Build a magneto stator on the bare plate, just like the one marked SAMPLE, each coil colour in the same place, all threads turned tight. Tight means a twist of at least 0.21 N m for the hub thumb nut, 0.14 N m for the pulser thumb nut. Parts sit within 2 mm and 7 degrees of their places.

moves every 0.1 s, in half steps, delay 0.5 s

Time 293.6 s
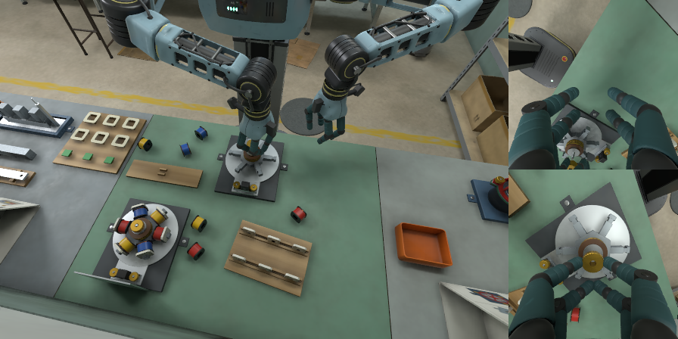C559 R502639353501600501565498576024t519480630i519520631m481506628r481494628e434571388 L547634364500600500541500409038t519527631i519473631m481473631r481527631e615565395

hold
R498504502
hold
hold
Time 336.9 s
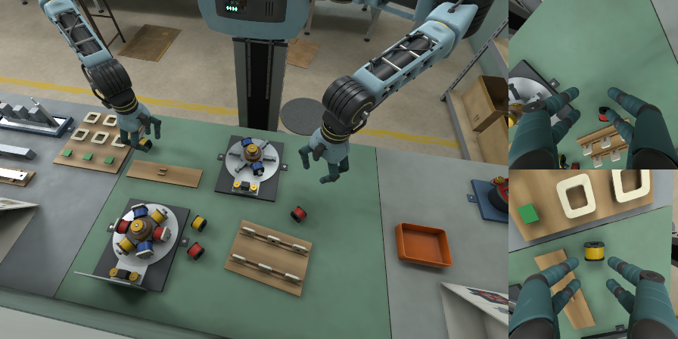C559 R419649368500600500544500590038t518473631i519527631m481527631r481473631e380567428 L542634333501600500565500424038t519527631i519473631m481473631r481527631e599561380

R502510502t500511500i500489500m500489500r500511500
R500506502t500511500i500489500r500506500
Rt500498500i500501500m500495500r500506500
Rt500505498i500493498m500495498r500506498
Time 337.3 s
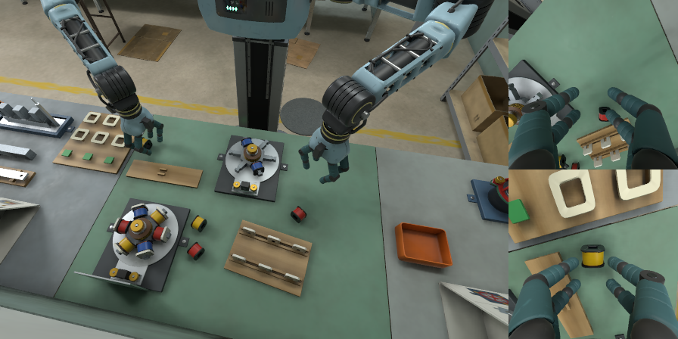C559 R419655369500600500543500590038t518473631i519527631m481527631r481473631e380569427 L542634333501600500565500424038t519527631i519473631m481473631r481527631e599561380

Rt500514495i500479492m500483493r500519492
Rt500523491i500467485m500472485r500529484
Rt500524489i500464482m500474484r500527484
Rt500524490i500464482m500480488r500520488
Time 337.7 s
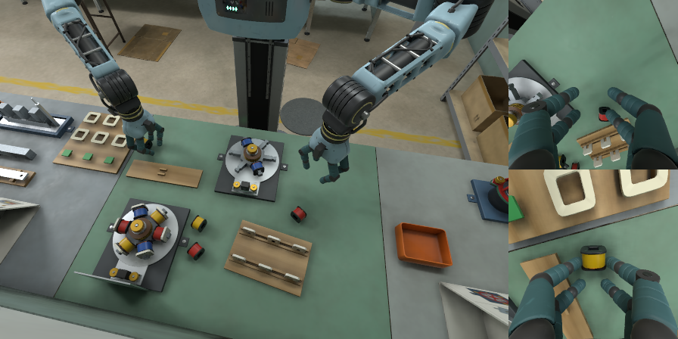C559 R419656369500600500543500590030t518477632i519524632m481517631r481481631e380570426 L542634333501600500565500424038t519527631i519473631m481473631r481527631e599561380

R505484503500498500500i500463482m500481489r500519489
R515460503500494500500
R542436506500484500500
R581424508500470500500e513468475
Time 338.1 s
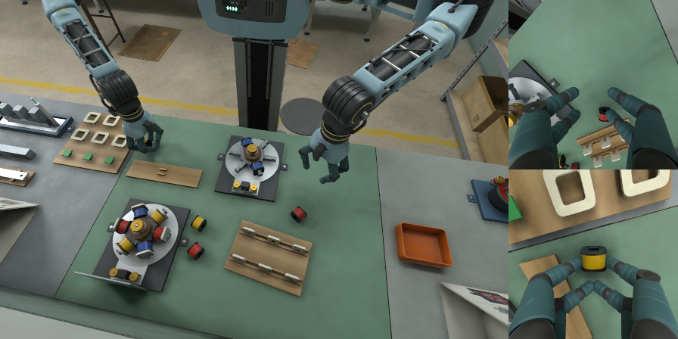C559 R419657369500600500543500590027t518479630i519523631m481506626r481495626e380570426 L542634333501600500565500424038t519527631i519473631m481473631r481527631e599561380

R615424513502458500500e530464449
R638432515502450500500
R648444516502446500500
R652454516502444498500
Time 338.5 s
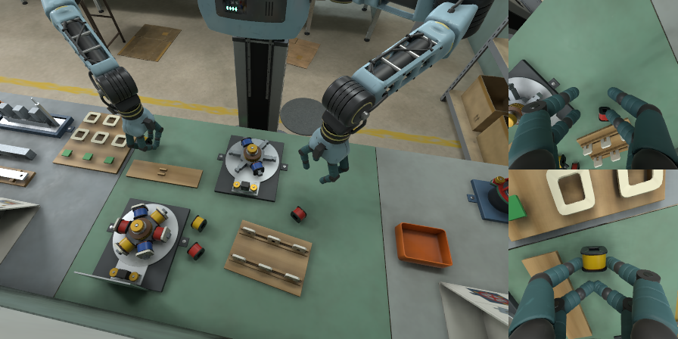C559 R421652369500600500540500592027t518480630i519523631m481506627r481495626e380568427 L541634333501600500565500424038t519527631i519473631m481473631r481527631e599561380

R653460518502442498500e580480412
R655466517502440498500e592482412
R655470517502440500500e607486413
R655476517502440500500e616494419
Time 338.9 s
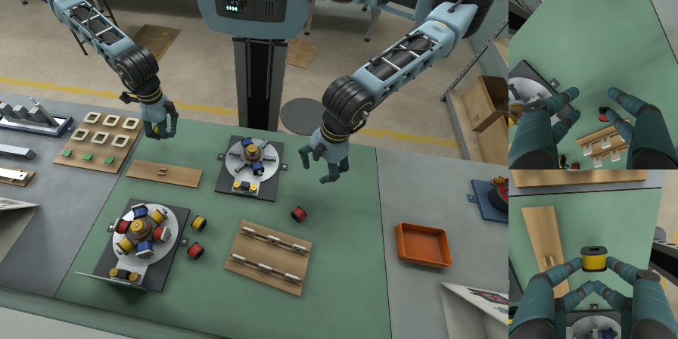C559 R439641370499600500519500598027t518480630i519523631m481506627r481495626e384564421 L542634333501600500565500424038t519527631i519473631m481473631r481527631e599561380

R655482519502440500500e624502428
R655488519502440498500e628506439
R655494517502440498500e637508449
R653502518502442498500
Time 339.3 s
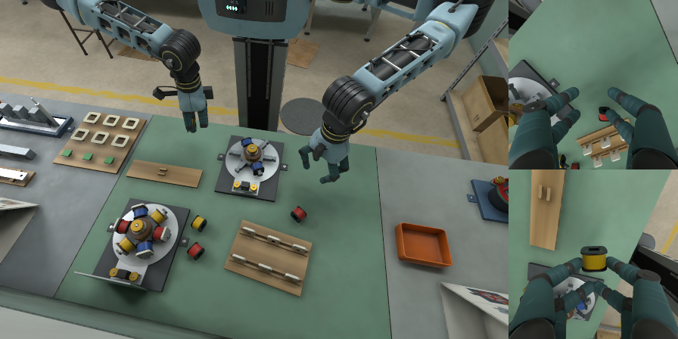C559 R464635373499600501486499599027t518480630i519523631m481506627r481495626e396560406 L542634333501600500565500424038t519527631i519473631m481473631r481527631e599561380

R644516515502444498500
R628536515502450498500
R596558511500462498500
R557582507e563548497
